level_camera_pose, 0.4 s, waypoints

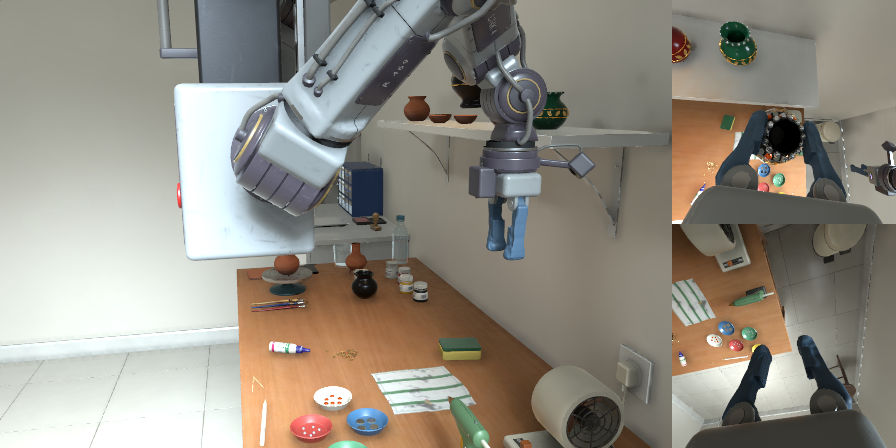R 208 170 663, 0 100 0, 19 0 -98, 30. L 247 -100 1007, 71 71 1, 1 0 -100, 36. Base. Camera 611, 0 21 98, 100 1 0
R552542416500600500519500402030 L562475502571571501501500400036 B500500500

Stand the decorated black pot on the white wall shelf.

L562475502571571501501500400027 B510485500
